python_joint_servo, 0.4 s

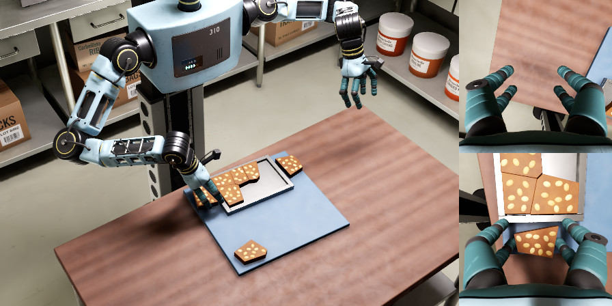R joints 18 49 -27 123 69 -90 52, 392 -164 45, 4 38 -92, 99 -11 0, 80, tips 19 -49 131, 19 48 131, -19 41 132, -19 -41 132. L joints 39 75 -23 126 72 -98 144, 446 341 200, 35 9 -93, 26 -97 0, 66, tips 19 41 131, 19 -41 131, -19 -40 131, -19 40 131. Torso joints 718. Base. Camera 1332 -731 1236, -60 41 -69, 56 83 1
right.servo_j([0.311, 0.860, -0.467, 2.154, 1.206, -1.566, 0.915])
right.gripper.move(0.080)
right.move_thumb(0.019, -0.049, 0.131)
right.move_index(0.019, 0.048, 0.131)
right.move_middle(-0.019, 0.041, 0.132)
right.move_ring(-0.019, -0.041, 0.132)
left.servo_j([0.688, 1.312, -0.408, 2.202, 1.259, -1.719, 2.522])
left.gripper.move(0.066)
left.move_thumb(0.019, 0.041, 0.131)
left.move_index(0.019, -0.041, 0.131)
left.move_middle(-0.019, -0.040, 0.131)
left.move_ring(-0.019, 0.040, 0.131)
torso.move(0.718)
base.move(0.000, 0.000, 0.000)

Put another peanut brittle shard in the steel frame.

right.servo_j([0.478, 0.733, -0.543, 2.194, 1.186, -1.700, 1.107])
right.gripper.move(0.081)
right.move_middle(-0.019, 0.035, 0.132)
right.move_ring(-0.019, -0.035, 0.132)
left.servo_j([0.687, 1.312, -0.408, 2.200, 1.259, -1.717, 2.521])
